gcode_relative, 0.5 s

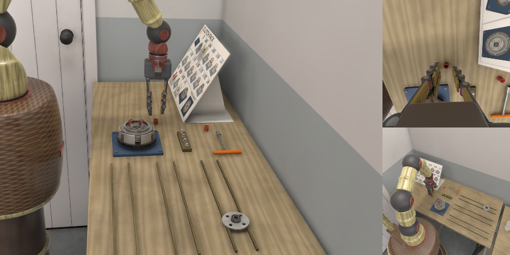R 497 226 883, -1 0 -100, 100 5 -1, 30. Base. Camera 469 -1273 1544, 10 89 -44, 100 -8 6

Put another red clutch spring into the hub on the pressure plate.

G91 G1 X0.0 Y0.5 Z-25.3
